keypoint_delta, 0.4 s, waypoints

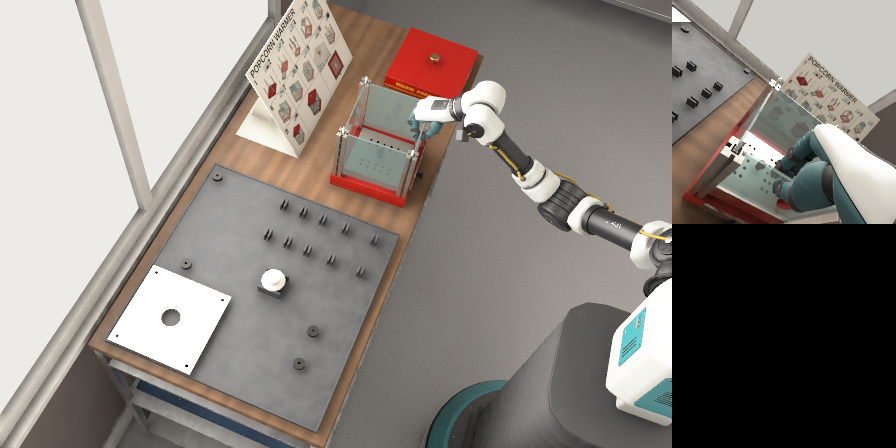R 319 1372 1090, -9 99 6, -92 -10 38, 0, tips 13 38 124, 23 51 126, 5 52 126, -10 43 56, -22 41 51. Base. Camera 1583, 7 86 51, 100 -8 0

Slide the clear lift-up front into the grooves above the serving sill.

R500508500504500498496499502t503522491i497488495m500487492r500500500l501499501 B500500500
